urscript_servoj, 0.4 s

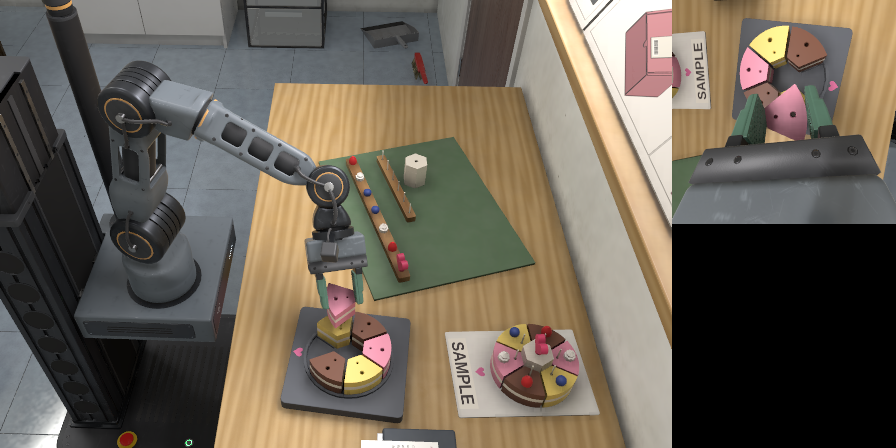R joints 14 3 112 -45 54 -92, 448 -209 128, 15 -63 -77, -98 -21 -2, 46. Torso joints 283. Base. Camera 467 -886 1002, -3 70 -72, 100 4 0
servoj([0.2492, 0.0449, 1.9513, -0.7803, 0.9432, -1.6113])
rq_move(129)
set_torso([0.283])
set_base([0.000, 0.000, 0.0000])

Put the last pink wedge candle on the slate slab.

servoj([0.3291, 0.1211, 1.9229, -0.8881, 1.0848, -1.3679])
rq_move(142)
set_base([0.000, 0.000, 0.0003])
